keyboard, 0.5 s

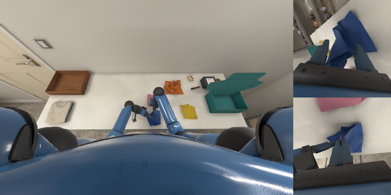R 66 795 301, -8 99 -14, 100 8 0, 2. L 35 839 242, 76 61 -22, -46 74 49, 62. Base. Head 0 63. Camera 902, 0 89 46, 100 0 0

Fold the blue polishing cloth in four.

R> x2 L> r1 w1 x10
